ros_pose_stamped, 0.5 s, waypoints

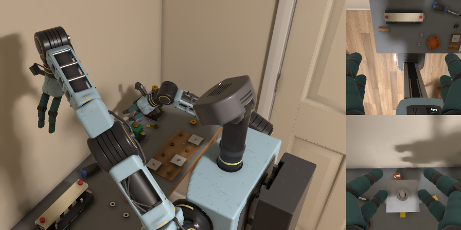R 608 -350 152, 71 0 -71, 0 -100 0, 56, tips 19 -36 131, 19 36 131, -19 30 131, -19 -33 131. L 505 119 514, 0 0 -100, 0 -100 0, 112, tips 19 66 131, 19 -66 131, -19 -66 131, -19 66 131. Base. Camera -214 786 1302, 38 -67 -64, -86 -51 3
right_pose: {position: {x: 0.6084, y: -0.3496, z: 0.1522}, orientation: {x: 0.923, y: -0.001, z: 0.384, w: 0.002}}
right_gripper: {position: 0.0555}
right_thumb: {thumb_x: 0.0186, thumb_y: -0.0357, thumb_z: 0.1308}
right_index: {index_x: 0.0186, index_y: 0.0360, index_z: 0.1312}
right_middle: {middle_x: -0.0186, middle_y: 0.0303, middle_z: 0.1314}
right_ring: {ring_x: -0.0186, ring_y: -0.0327, ring_z: 0.1310}
left_pose: {position: {x: 0.5054, y: 0.1186, z: 0.5137}, orientation: {x: -1.000, y: 0.000, z: 0.000, w: 0.001}}
left_gripper: {position: 0.1117}
left_thumb: {thumb_x: 0.0186, thumb_y: 0.0661, thumb_z: 0.1310}
left_index: {index_x: 0.0186, index_y: -0.0661, index_z: 0.1310}
left_middle: {middle_x: -0.0186, middle_y: -0.0661, middle_z: 0.1310}
left_ring: {ring_x: -0.0186, ring_y: 0.0661, ring_z: 0.1310}
base: {forward: 0.0000, left: 0.0000, turn_left: 0.000}

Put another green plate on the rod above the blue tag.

right_pose: {position: {x: 0.6081, y: -0.3493, z: 0.1090}, orientation: {x: 0.924, y: -0.003, z: 0.383, w: 0.002}}
right_gripper: {position: 0.0559}
right_thumb: {thumb_x: 0.0186, thumb_y: -0.0361, thumb_z: 0.1313}
right_index: {index_x: 0.0186, index_y: 0.0357, index_z: 0.1314}
right_middle: {middle_x: -0.0186, middle_y: 0.0269, middle_z: 0.1311}
right_ring: {ring_x: -0.0186, ring_y: -0.0292, ring_z: 0.1307}
left_pose: {position: {x: 0.5051, y: 0.1184, z: 0.5137}, orientation: {x: -1.000, y: 0.000, z: 0.000, w: 0.000}}
base: {forward: -0.0003, left: -0.0002, turn_left: 0.000}
